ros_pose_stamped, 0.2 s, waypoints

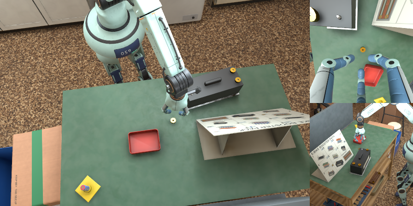R 552 5 135, 1 0 -100, 77 -64 0, 39, tips 0 -27 147, 24 14 147, -24 13 146. Base. Camera 850 -241 1097, -35 18 -92, 51 86 -3
pose: {position: {x: 0.5524, y: 0.0051, z: 0.1352}, orientation: {x: 0.906, y: 0.424, z: 0.003, w: 0.001}}
gripper: {position: 0.0386}
thumb: {thumb_x: 0.0000, thumb_y: -0.0274, thumb_z: 0.1466}
index: {index_x: 0.0237, index_y: 0.0137, index_z: 0.1468}
middle: {middle_x: -0.0237, middle_y: 0.0132, middle_z: 0.1462}
base: {forward: 0.0000, left: 0.0000, turn_left: 0.000}

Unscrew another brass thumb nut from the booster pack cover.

pose: {position: {x: 0.5403, y: 0.0239, z: 0.1552}, orientation: {x: 0.980, y: 0.201, z: 0.000, w: -0.004}}
gripper: {position: 0.0388}
thumb: {thumb_x: 0.0000, thumb_y: -0.0289, thumb_z: 0.1463}
index: {index_x: 0.0244, index_y: 0.0141, index_z: 0.1464}
middle: {middle_x: -0.0238, middle_y: 0.0132, middle_z: 0.1466}
base: {forward: 0.0001, left: -0.0002, turn_left: 0.000}
